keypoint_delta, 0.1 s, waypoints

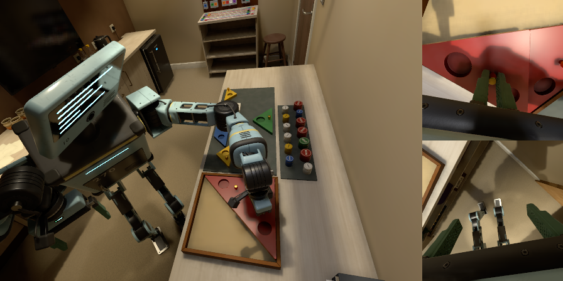R -431 494 213, 0 100 0, -78 0 -63, 110. L 43 694 327, 1 100 1, -23 0 97, 13. Base. Camera 767, -12 70 70, 98 17 0

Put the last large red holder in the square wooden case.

R500500500 L501510500501501486495500512 B501500500
